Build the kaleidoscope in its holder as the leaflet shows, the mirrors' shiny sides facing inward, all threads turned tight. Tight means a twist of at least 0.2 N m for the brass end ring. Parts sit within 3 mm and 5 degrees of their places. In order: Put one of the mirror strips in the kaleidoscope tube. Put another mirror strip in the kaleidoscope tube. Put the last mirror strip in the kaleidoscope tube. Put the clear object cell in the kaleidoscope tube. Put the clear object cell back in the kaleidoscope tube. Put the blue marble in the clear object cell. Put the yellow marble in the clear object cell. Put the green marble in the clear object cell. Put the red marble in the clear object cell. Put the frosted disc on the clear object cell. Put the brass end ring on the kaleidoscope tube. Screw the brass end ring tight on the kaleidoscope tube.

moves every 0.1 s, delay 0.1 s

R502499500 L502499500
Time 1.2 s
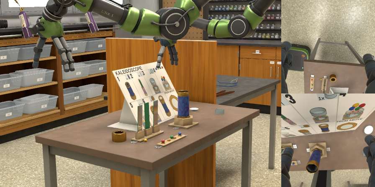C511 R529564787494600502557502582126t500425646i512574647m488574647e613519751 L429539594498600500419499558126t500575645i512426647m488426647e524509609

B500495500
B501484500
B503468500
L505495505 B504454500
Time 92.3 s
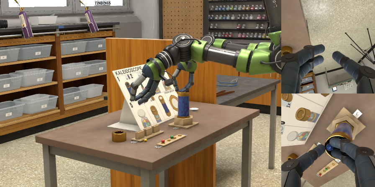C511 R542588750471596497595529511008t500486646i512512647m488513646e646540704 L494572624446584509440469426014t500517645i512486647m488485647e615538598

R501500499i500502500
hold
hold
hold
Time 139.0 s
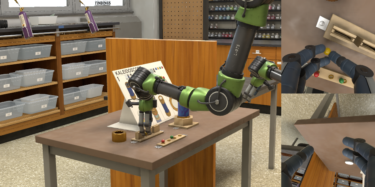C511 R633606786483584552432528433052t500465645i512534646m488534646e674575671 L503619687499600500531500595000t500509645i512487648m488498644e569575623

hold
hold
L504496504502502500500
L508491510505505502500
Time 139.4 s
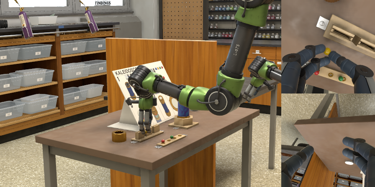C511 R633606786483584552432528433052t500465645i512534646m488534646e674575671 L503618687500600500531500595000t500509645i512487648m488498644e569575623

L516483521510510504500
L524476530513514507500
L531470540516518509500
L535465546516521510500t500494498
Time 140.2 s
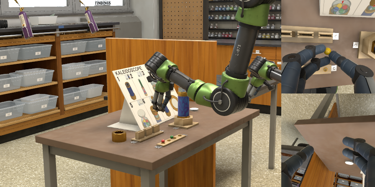C511 R633606786484584552432528433052t500465645i512534646m488534646e674575671 L521600713488594531566485574000t500510645i512487648m488498644e574575624

L537463551510521513500
L537464551509521514500
L538467551508520514500
L536471549507519513500
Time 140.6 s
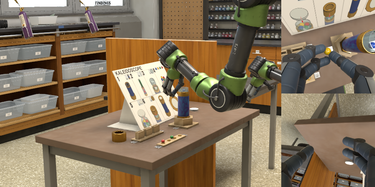C511 R633606786484584552432528433052t500465645i512534646m488534646e674575671 L533587731483588545584489553000t500510645i512487648m488498644e574574631

L531479542506516511500i500513495
L524486532504513509500
L515494519503508506500
L508498510t500495498i500510496
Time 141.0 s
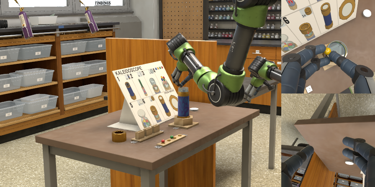C511 R633606786483584552432528433052t500465645i512534646m488534646e674575671 L544580746481582553593499536000t500510645i512487648m488498644e574571639

L503501502501502501500t500498500i500503499
Lt500501500i500499500m500499500
Lt500502500i500498500m500497500
Lt500503499i500497499m500496500
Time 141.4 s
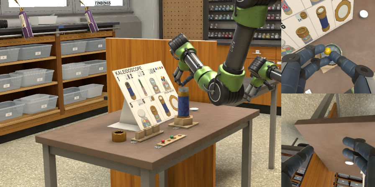C511 R633606786483584552432528433052t500465645i512534646m488534646e674575671 L545580747481582555594500533003t500511646i512486648m488497644e574571641

Lt500504499i500496499m500495500
Lt500506500m500490502
Li500498500m500490502
Li500500499m500492502
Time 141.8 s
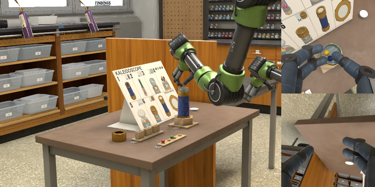C511 R633606786483584552432528433052t500465645i512534646m488534646e674575671 L545580747481582555594500533013t500516645i512482647m488490645e574571641

hold
Li500501500m500497501
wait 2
L501497498t500501500i500499500m500498500
L500495496
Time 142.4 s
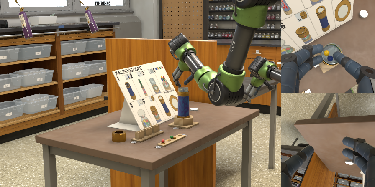C511 R633606786483584552432528433052t500465645i512534646m488534646e674575671 L545580747481582555594500533018t500518645i512483647m488483647e574571641

L499495489499500501500m500499500
L496498480497500502500
L494505467496500504500
L492513456495501505500
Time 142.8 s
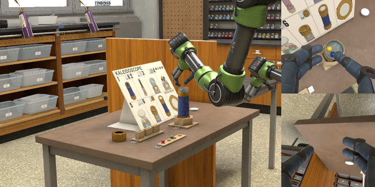C511 R633606786483584552432528433052t500465645i512534646m488534646e674575671 L544579743480582553594502533020t500519645i512482647m488482646e574571640

L491524449495501505500
L490531446495502505500
L490536445495502504500
L490537444495502504500
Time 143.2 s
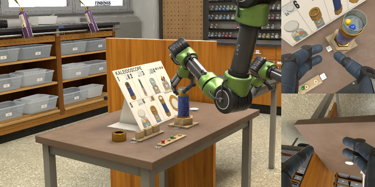C511 R633606786483584552432528433052t500465645i512534646m488534646e674575671 L540588726476584549595509531020t500519645i512482647m488482646e578575629

L490538444496502504500
L490537444496502504500
L490538445496502504500
L491537446496502503500
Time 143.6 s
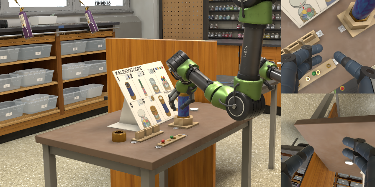C511 R633606786483584552432528433052t500465645i512534646m488534646e674575671 L537601707473585546595515528020t500519645i512482647m488482646e585578614

L492534450496502503500
L493530456497502503500
L494522466
L496515477498501502500
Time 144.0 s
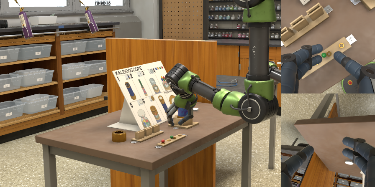C511 R633606786483584552432528433052t500465645i512534646m488534646e674575672 L533613690471585543595519525020t500519645i512482647m488482646e594578605

L498508487
hold
hold
hold
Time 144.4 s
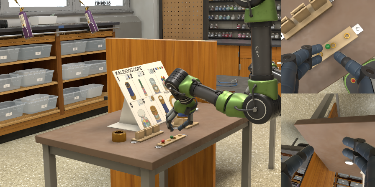C511 R633606786483584552432528433052t500465645i512534646m488534646e674575672 L532616686471586542595521524020t500519645i512482647m488482646e597578603

hold
L500500501500495500500
L500502503500489500500
L500505505500479500500
L500507507500470500500
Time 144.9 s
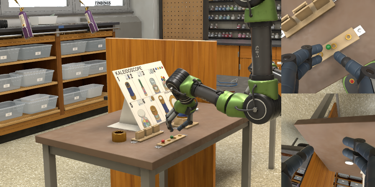C511 R633606786483584552432528433052t500465645i512534646m488534646e674575672 L532616687467586540593521531020t500519645i512482647m488482646e597578602

L499508508500463500500
L499509509501461500500
L498510509501463501500
L497511509501467501500
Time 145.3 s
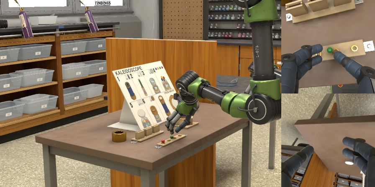C511 R633606786483584552432528433052t500465645i512534646m488534646e674575672 L531619689454586522571521567020t500519645i512482647m488482646e598577599

L495512507501477501500
L494512504501486500500
L494511502
L496508500500498500500t500496500i500504500m500504500
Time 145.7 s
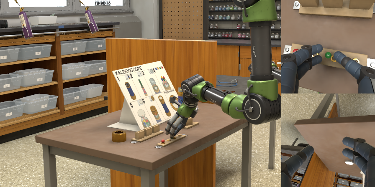C511 R633606786483584552432528433052t500465645i512534646m488534646e674575672 L529624691450586510551521583020t500519645i512482647m488482646e596577599

L498505500i500505500m500505500
Lt500496501i500505500m500505500
L500503498t500496501i500505500m500505500
Lt500496501i500505500m500505500
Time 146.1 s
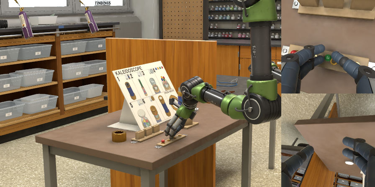C511 R633606786483584552432528433052t500465645i512534646m488534646e674575672 L528625692449586510550520584011t500514645i512486647m488487647e596577600

Lt500495500i500505500m500505500
Lt500501500i500505500m500500499
Li500506500
Lt500497499i500501499m500503499
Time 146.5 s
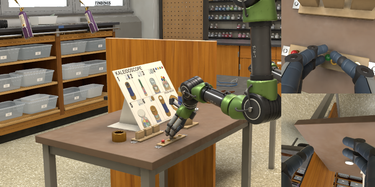C511 R633606786483584552432528433052t500465645i512534646m488534646e674575672 L528625692449586510550520584005t500512646i512492647m488488647e596577600

Lt500494498i500502498m500506499
Lt500491497i500503497m500509498
Lt500491497i500504498
L500502499
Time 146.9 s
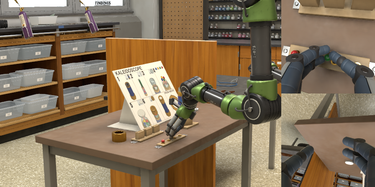C511 R633606786483584552432528433052t500465645i512534646m488534646e674575672 L528625692449586509550521584001t500510645i512495645m488488647e596577600

L500498499
L500493499t500493497m500509497
L500483499m500510496
L501475499t500497499i500498501m500510497
